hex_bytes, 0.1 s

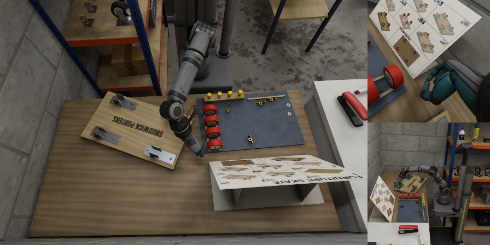R 16 793 271, 19 98 10, 40 1 -92, 4, tips 14 26 91, 15 49 91, 6 37 57. Base. Camera 890, -5 90 44, 100 5 0

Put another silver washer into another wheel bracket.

6BF7AC80E8068287E9FFF800800800800800800800800800800800800
